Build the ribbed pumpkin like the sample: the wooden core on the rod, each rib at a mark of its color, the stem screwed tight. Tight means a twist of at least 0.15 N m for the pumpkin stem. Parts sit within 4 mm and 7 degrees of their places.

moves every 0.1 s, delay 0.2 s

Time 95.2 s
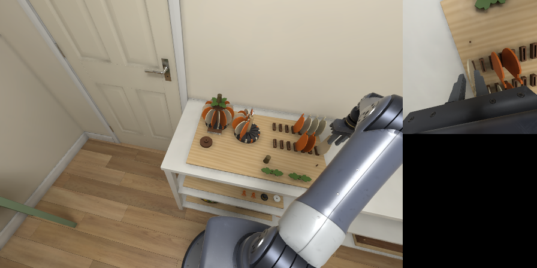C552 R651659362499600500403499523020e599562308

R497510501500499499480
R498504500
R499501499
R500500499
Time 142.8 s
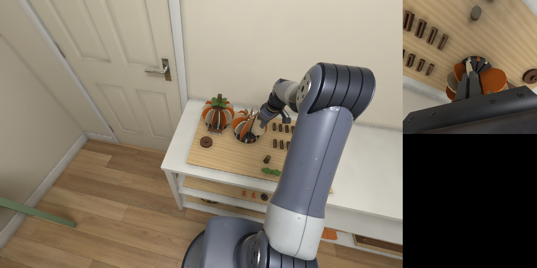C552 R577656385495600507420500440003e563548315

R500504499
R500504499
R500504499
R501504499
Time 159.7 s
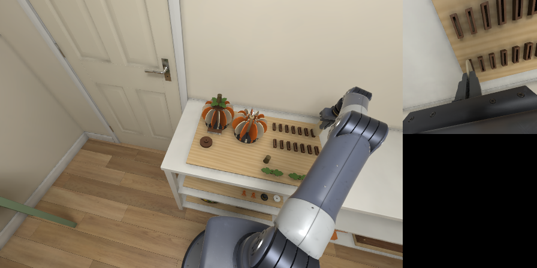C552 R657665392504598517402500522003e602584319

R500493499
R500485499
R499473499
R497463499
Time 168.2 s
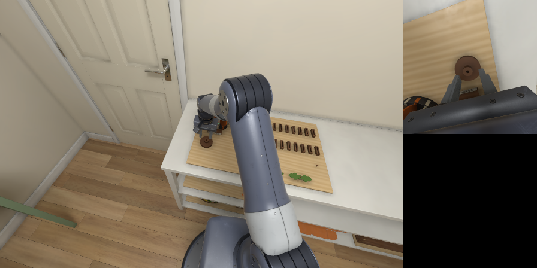C552 R509675383500600500402500522040e527560324

R501514499
R501508499501500500478
R501503499
R501502498
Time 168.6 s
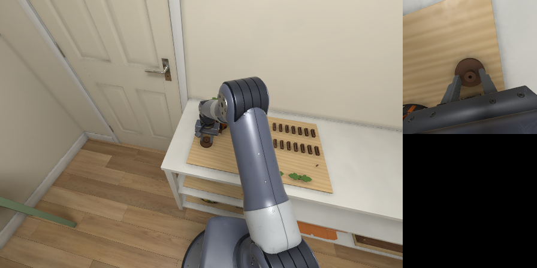C552 R510682383500600500402500522040e527563326

R500500499
hold
hold
hold
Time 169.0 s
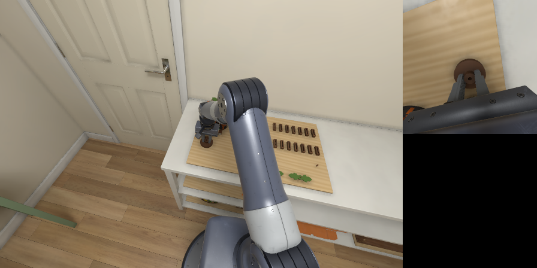C552 R510683383500600501402500522022e527563326

hold
R501499499
R501494499
R501487499
R501479499
R502473500
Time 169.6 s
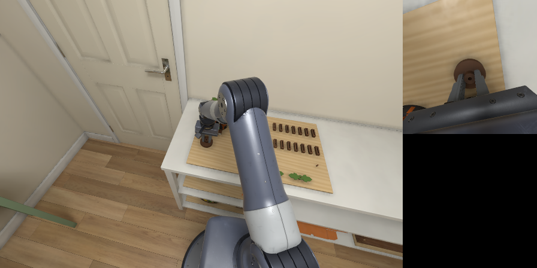C552 R510680383500600501402500522022e527562325

R506465501
R511458504
R519452508
R528451512
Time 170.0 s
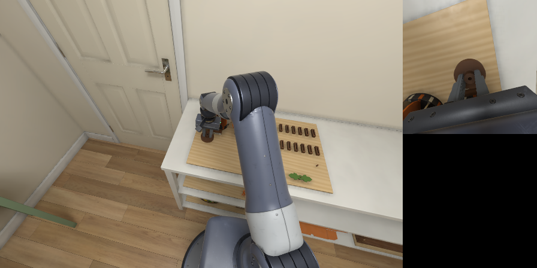C552 R512666384500600501402499522022e530554320

R537457515
R543464518
R547472520
R548478520
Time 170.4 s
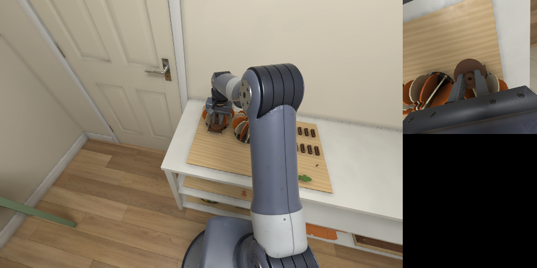C552 R529646392499600501402499522022e538549317

R545482518
R538485516
R531488513
R524490510
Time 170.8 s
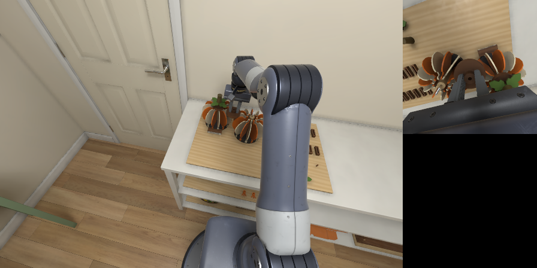C552 R545640399499600500402499522022e547551320

R515493505
R510496503
hold
hold
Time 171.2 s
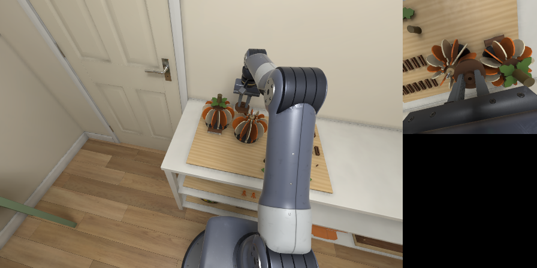C552 R553637402499600501402499522022e550553321

hold
R501498499
hold
R505499497
R511500496
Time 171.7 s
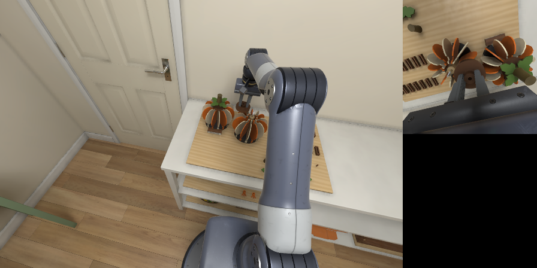C552 R553637403499600501402499522022e550553322

R520499494
R526500492
R525500492
R521501494
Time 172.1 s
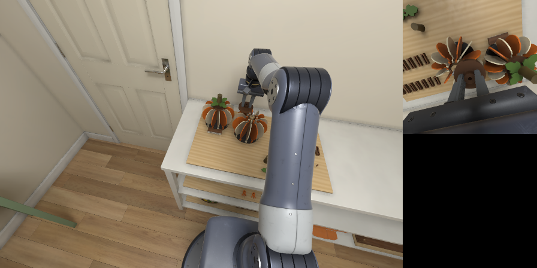C552 R561637401499600501402499522022e554552320

R513503496
R506504497
hold
R501500498
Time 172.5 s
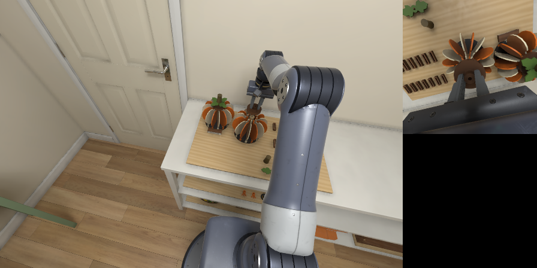C552 R566638399499600501402499522022e556552320

hold
hold
R500499499
R500501499
R500504499
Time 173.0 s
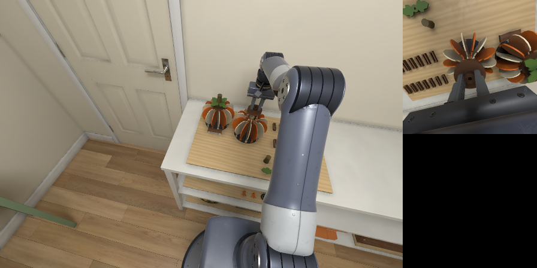C552 R567639399499600501402499522022e557552320

R500505499
R500505499
R500504499
R500505499
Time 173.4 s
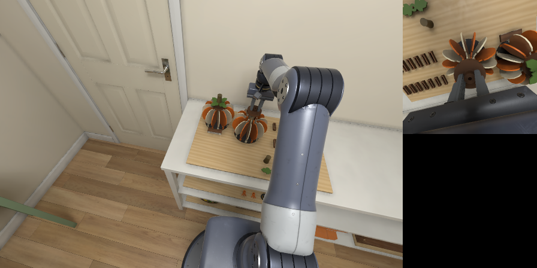C552 R567641399499600501402499522022e557553320

R500505499
R500504498
R500504498
R501504499
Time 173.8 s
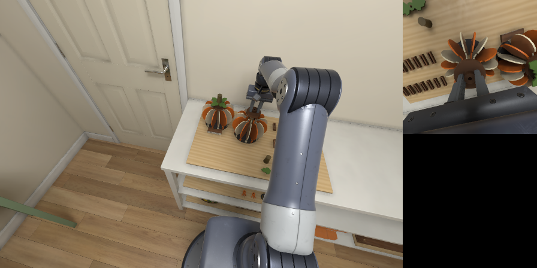C552 R567644399499600500402499522022e557553321

R501505499
R500505499
R500505499
R500504499
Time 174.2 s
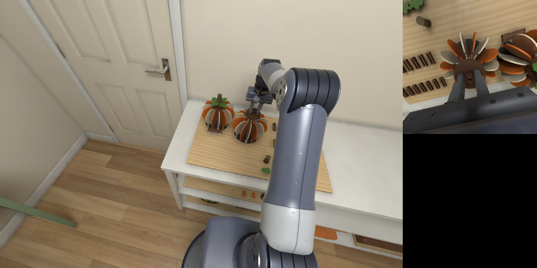C552 R567646399499600500402499522022e557554322

R501504499
R500505499
R500505499
R500504498
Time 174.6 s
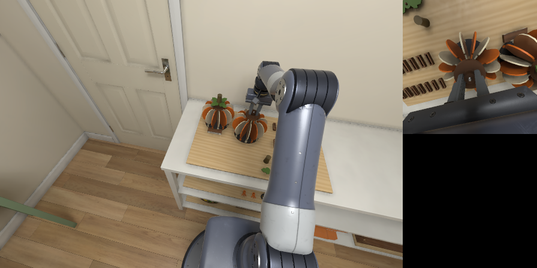C552 R567648399499600501402499522022e557555322

R501504498
R501504499
R500504499
R500502499
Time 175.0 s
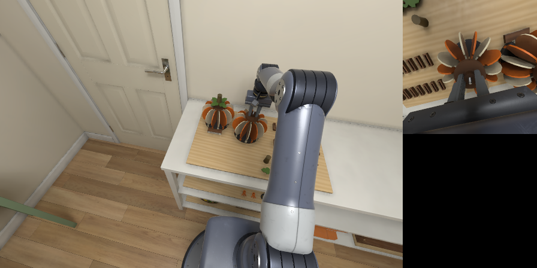C552 R567651399499600500402499522022e557556323

R500501499
R501501499
R500501499
hold
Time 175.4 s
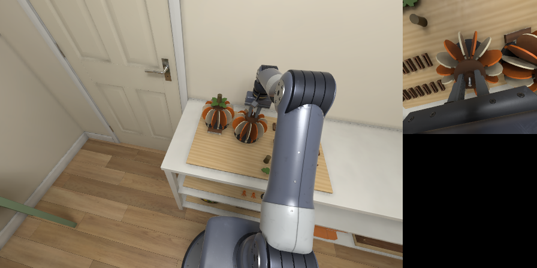C552 R567652399499600501402499522022e557556323

hold
R500500498500500500514
hold
R500499499
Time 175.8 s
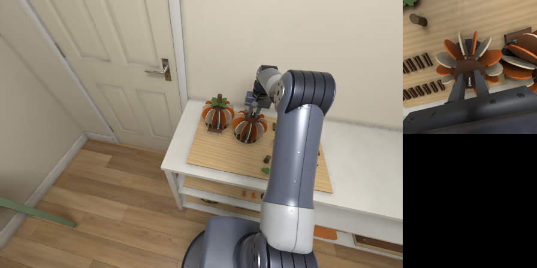C552 R567652399500600501402500522027e557556324

R501497499
R501492499
R500486499
R500475498
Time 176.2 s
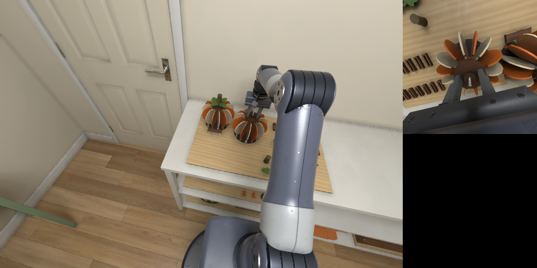C552 R567650399500600500402499522036e557556323

R501468496500502500497
R503474491500506500497
R505485485500511500500
R508501476500518500500
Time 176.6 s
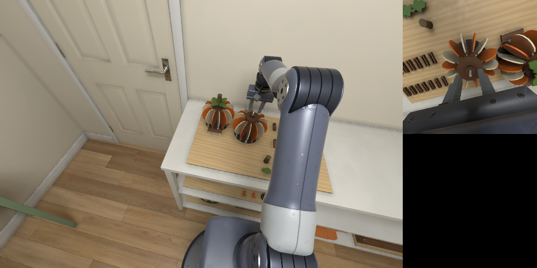C552 R567639397500600501404500528036e557551319

R511514467500524500500
R514523459500530500500
R516526453500534501500
R517529450500537501500
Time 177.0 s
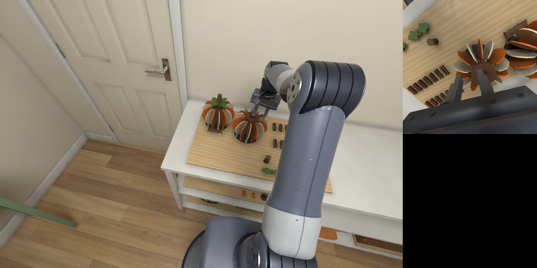C552 R571645385500600501418500557033e558544312

R517530449499538500500
R516529450499537500500
R516528451500536500500
R514525455500533500500
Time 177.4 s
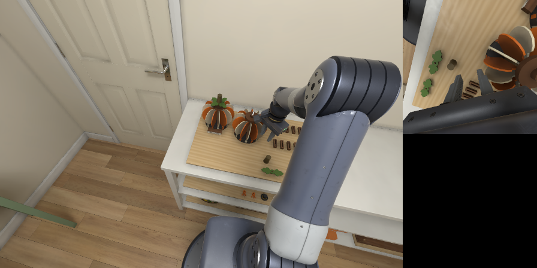C552 R579658363500600500461500592033e562540305

R513522460500530500500
R511520467500525500500
R509518472500520500500
R506518480500515500500
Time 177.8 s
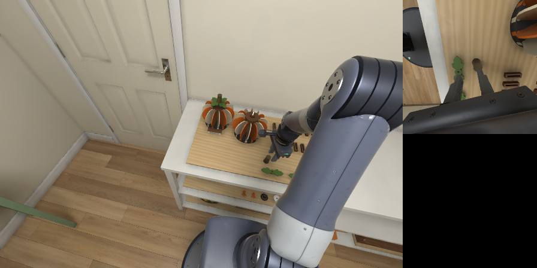C552 R584668346500600500505500600033e567539303

R504518486499510500500
R502514493499505500500
R501510497
R501505499
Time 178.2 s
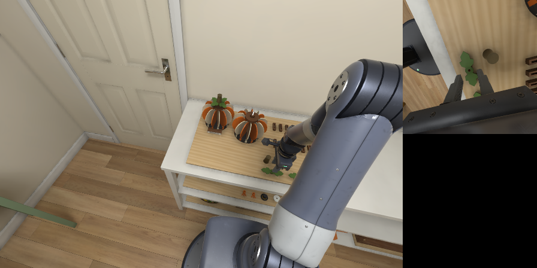C552 R586676340500600499522500598033e571542305

hold
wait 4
R499500500
hold
hold
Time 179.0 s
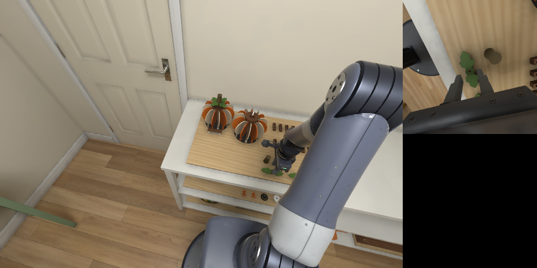C552 R586677340500600499522501598033e571543306

hold
R501504499
R502509498501500500500
R502514498
R501517498
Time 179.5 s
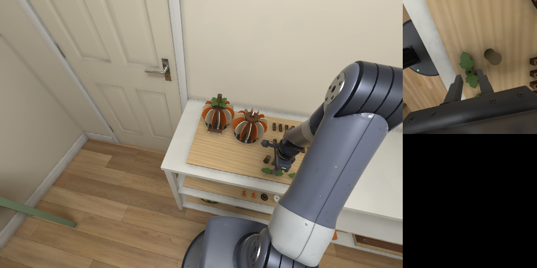C552 R586678340500600500522500598033e572544307

R500513499
R500507499500500500485
R500503499
hold
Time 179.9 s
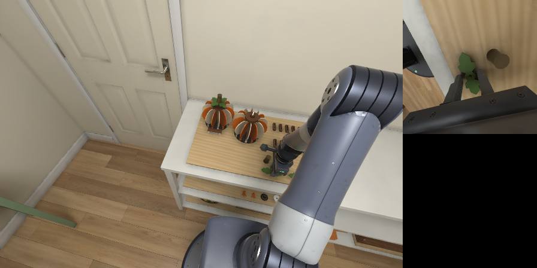C552 R587684339500600500522500598032e574548311

hold
hold
R500500500500500500496
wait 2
R500499499
R500494499
R500486499
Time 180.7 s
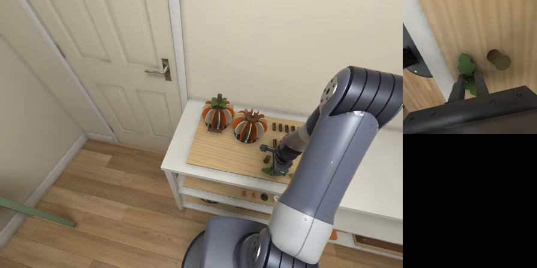C552 R587685339500600500522500598021e574548311

R500474500500499500500
R499465503500498500500
R496459512500493500500
R492459523500487500500
